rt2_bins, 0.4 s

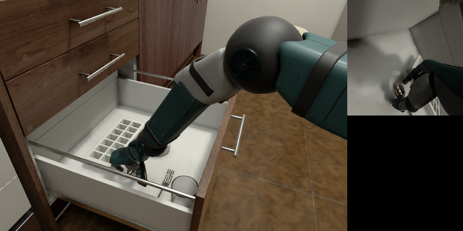R 708 -160 16, 3 -36 -93, 97 24 -6, 26, tips 15 18 125, 15 75 125, 6 43 74. Camera 337 252 625, 39 -72 -58, -86 -51 6

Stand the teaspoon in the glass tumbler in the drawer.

0 128 128 128 128 128 128 206 128 131 128 128 123 128 128 128 128
